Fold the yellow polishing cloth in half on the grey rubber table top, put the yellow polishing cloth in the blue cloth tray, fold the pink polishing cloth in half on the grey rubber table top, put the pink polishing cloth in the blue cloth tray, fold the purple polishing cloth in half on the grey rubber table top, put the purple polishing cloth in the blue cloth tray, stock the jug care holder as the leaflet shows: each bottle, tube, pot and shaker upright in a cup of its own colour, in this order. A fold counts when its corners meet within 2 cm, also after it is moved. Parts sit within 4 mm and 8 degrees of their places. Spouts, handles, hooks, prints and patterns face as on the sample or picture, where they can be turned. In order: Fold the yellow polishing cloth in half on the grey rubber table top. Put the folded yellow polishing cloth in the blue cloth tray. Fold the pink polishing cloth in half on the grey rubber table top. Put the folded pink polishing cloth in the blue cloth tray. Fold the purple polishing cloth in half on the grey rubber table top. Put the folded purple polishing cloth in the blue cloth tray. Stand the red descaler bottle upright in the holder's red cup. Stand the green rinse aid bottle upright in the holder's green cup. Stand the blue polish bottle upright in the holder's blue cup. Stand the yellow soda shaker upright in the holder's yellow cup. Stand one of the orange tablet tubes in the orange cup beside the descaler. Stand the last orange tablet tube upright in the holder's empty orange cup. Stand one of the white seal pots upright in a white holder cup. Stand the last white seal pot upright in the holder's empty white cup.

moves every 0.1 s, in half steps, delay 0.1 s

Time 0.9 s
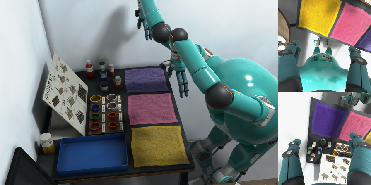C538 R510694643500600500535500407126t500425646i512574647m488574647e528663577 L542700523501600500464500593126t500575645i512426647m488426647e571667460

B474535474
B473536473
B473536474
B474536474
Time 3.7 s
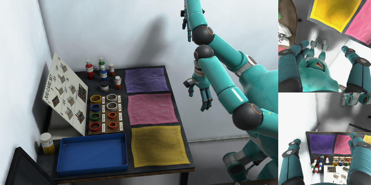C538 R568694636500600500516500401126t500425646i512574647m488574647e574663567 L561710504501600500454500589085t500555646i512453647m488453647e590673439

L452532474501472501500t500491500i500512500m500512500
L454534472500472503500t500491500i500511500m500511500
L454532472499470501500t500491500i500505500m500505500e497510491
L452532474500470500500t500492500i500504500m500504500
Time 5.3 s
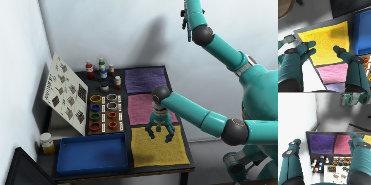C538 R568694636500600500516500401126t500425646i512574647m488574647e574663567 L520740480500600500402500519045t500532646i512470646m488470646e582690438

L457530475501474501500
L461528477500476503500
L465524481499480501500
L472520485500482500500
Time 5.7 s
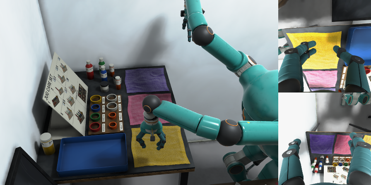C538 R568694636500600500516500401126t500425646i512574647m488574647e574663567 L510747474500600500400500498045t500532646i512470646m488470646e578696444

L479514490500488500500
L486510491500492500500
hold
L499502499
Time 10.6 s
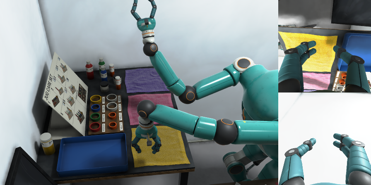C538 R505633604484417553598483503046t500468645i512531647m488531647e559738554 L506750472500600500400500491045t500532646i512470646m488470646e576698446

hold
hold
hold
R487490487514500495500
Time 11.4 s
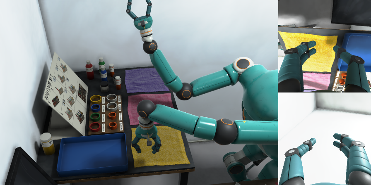C538 R499628597474409533596472500046t500468645i512531647m488531647e557741563 L506750472500600500400500491045t500532646i512470646m488470646e576698447

R475490466534498484500
R475494466533498485500
R477500464534498486500
R475504463534498486500
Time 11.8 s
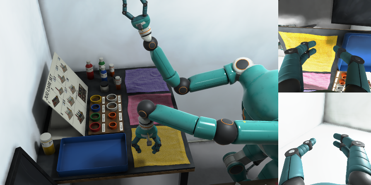C538 R493626589463408510592462493046t500468645i512531647m488531647e556743577 L506750472500600500400500491045t500532646i512470646m488470646e576698446

R477508464533498485500
R478514466533498485500
R479518467536498485500
R481522469534498486500
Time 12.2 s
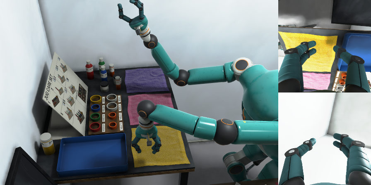C538 R487629580453413486588456483046t500468645i512531647m488531647e557742595 L506750472500600500400500491045t500532646i512470646m488470646e576698446

R481526469534498486500
R482530470536498485500
R485532473534498486500
R486536474534498486500
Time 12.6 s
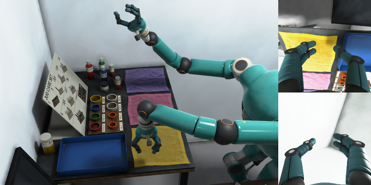C538 R483635573445425464583452472046t500468645i512531647m488531647e562734614 L506750472500600500400500491045t500532646i512470646m488470646e576698446

R488540476534496486500
R490544479533496485500
R492548480534496484500
R495552483536496485500
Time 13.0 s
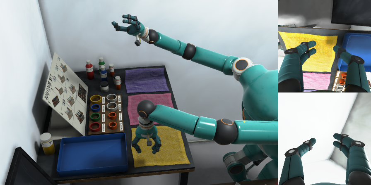C538 R480647567438445444578452460046t500468645i512531647m488531647e572716632 L506750472500600500400500491045t500532646i512470646m488470646e576698446

R496554487534496486500
R497558489533496485500
R499562490534494484500
R502566493534494484500
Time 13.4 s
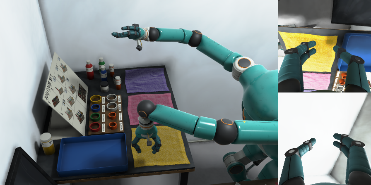C538 R479657565436464433575455452046t500468645i512531647m488531647e579704637 L506750472500600500400500491045t500532646i512470646m488470646e576698447

R503568494534494484500
R503572492534492484500
R503574492533490485500
R504576487533490485500
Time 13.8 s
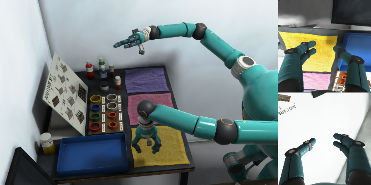C538 R480673563437490423573460445046t500468645i512531647m488531647e584694638 L506750472500600500400500491045t500532646i512470646m488470646e576698447

R505578485533488485500
R505578479530486485500
R505580470530484485500
R504582460531484486500
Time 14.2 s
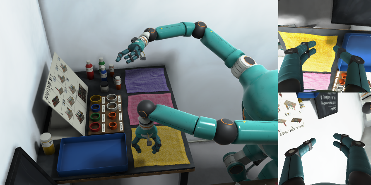C538 R481691559445515418574465443046t500468645i512531647m488531647e583691636 L506750472500600500400500491045t500532646i512470646m488470646e576698447

R504580452530482488500
R505578445528480492500
R507578441528478492500
R510574438528478492500
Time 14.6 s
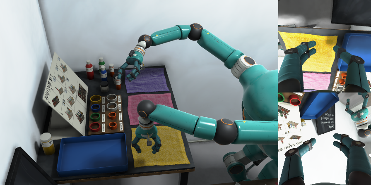C538 R483709548459538417580471447046t500468645i512531647m488531647e576690629 L506750472500600500400500491045t500532646i512470646m488470646e576698447

R511570437528478495500
R514564442528478498500e468492444
R517560445528478498500
R518554449528478498500
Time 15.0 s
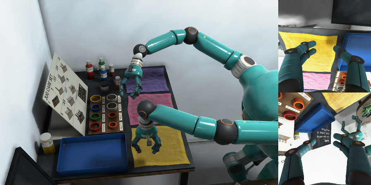C538 R486724536474557422587479456046t500468645i512531647m488531647e568689617 L506750472500600500400500491045t500532646i512470646m488470646e576698447

R521552452528478498500
R521550458528478498500
R520544464528478500500
R520542469528478500500
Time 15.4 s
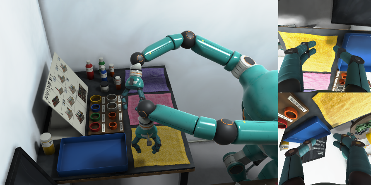C538 R491736526488573432594486468046t500468645i512531647m488531647e563688605 L506750472500600500400500491045t500532646i512470646m488470646e576698447

R520538475528478500500
R520534481531478501500
R520530483531480501500
R519524488530480502500
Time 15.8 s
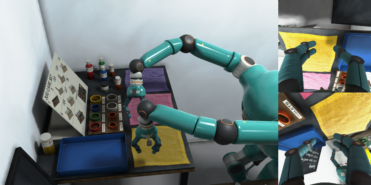C538 R495744521497586449598492481046t500468645i512531647m488531647e560688593 L506750472500600500400500491045t500532646i512470646m488470646e576698447

R516520493531480503500
R513516496531480503500
R513512499531482503500
R510506504531484503500
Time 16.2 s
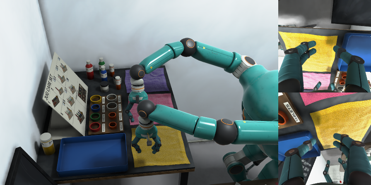C538 R499749521501596471600497495046t500468645i512531647m488531647e559686582 L506750472500600500400500491045t500532646i512470646m488470646e576698447

R508500509531484503500
R507494513532482505500
R505488514531484503500
R503492509520492503500
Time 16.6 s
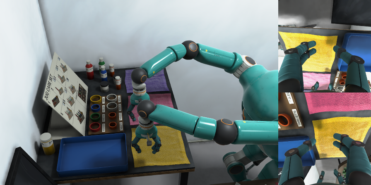C538 R500748523500600494600500507046t500468645i512531647m488531647e560685572 L506750472500600500400500491045t500532646i512470646m488470646e576698447

hold
hold
R500500500
hold
R499508501 L499508501
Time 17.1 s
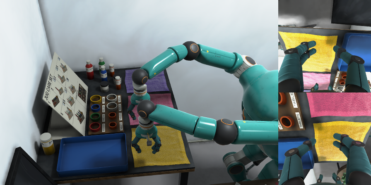C538 R501747524499600500600501509046t500468645i512531647m488531647e561684569 L506750472500600500400500491045t500532646i512470646m488470646e576698447

R497526503 L494522503
R496542504 L490536504
R494552506 L489546505
R494558506 L489552505499498501500
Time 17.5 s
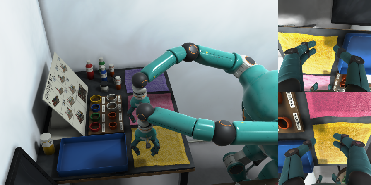C538 R500754525499600500600501510046t500468645i512531647m488531647e560686570 L505755473500600500400500491045t500532646i512470646m488470646e576700448

R494560506 L487554504
R494556506500500497500 L489550505
R496546504 L490540504
R497532503500500500500 L493528504
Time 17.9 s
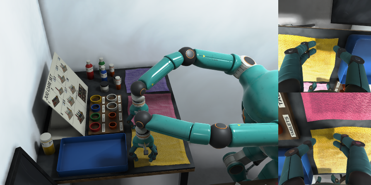C538 R499766526501600500600499509046t500468645i512531647m488531647e557692570 L503767474500600500401500490045t500532646i512470646m488470646e574707450

R499512501
L500502500
hold
R500500500
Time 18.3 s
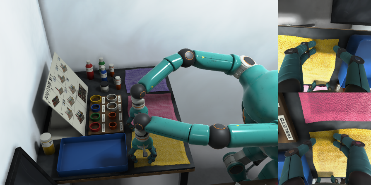C538 R498769526500600500600500509046t500468645i512531647m488531647e557695570 L502769474500600499401500490045t500532646i512470646m488470646e573709451

R500502500 L500502500
R500504500 L500504500
R500506500 L500506500
R500506500 L500506500
R500506500 L500508500
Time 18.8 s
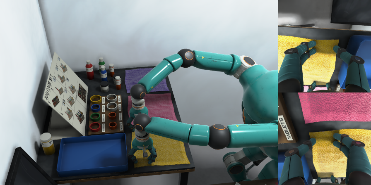C538 R498770526500600500600500509046t500468645i512531647m488531647e557695570 L502770474500600500401500490045t500532646i512470646m488470646e573709451

R500508500 L500508500
R500508500 L500506500
R500508500 L500506500
L500508500
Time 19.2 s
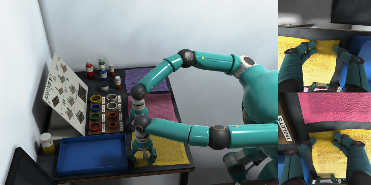C538 R498770526500600500600500509046t500468645i512531646m488531647e556695570 L502771474500600500401500490045t500532646i512470646m488470646e573710451

L499508501
L497508500
R500510500 Li500499501m500499501
Li500499501
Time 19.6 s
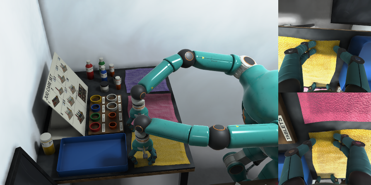C538 R498770526500600500600500510046t500468645i512531646m488531646e556695570 L502771474500600500401500490045t500532646i512470646m488470646e573710452

hold
Li500498501
Lm500498500
Ri500501501
L500508500501500499500
R500508500500500497500 L497508500500500494500
L497508500502500493500
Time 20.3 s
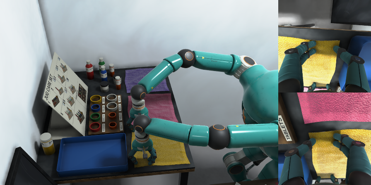C538 R498771526500600500600500510046t500468645i512531646m488531646e556695570 L502771474500600500401500490045t500532646i512470647m488470646e573710452

R500508500500500497500m500501501
Lt500501500i500498500
Lm500501500
Rm500501500 L500508500499500499500
